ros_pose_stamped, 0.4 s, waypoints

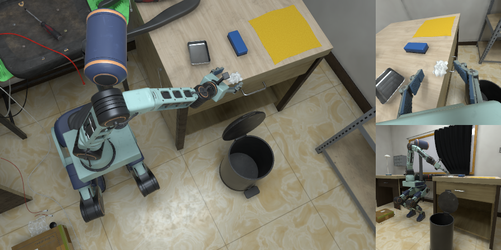R -7 630 802, -31 76 -57, 92 38 0, 92. Camera 508 117 2010, -31 20 -93, 43 90 5
pose: {position: {x: -0.0071, y: 0.6304, z: 0.8015}, orientation: {x: -0.492, y: -0.738, z: -0.257, w: 0.385}}
gripper: {position: 0.0922}

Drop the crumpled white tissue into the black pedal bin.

pose: {position: {x: -0.0205, y: 0.6655, z: 0.7725}, orientation: {x: -0.491, y: -0.737, z: -0.259, w: 0.385}}
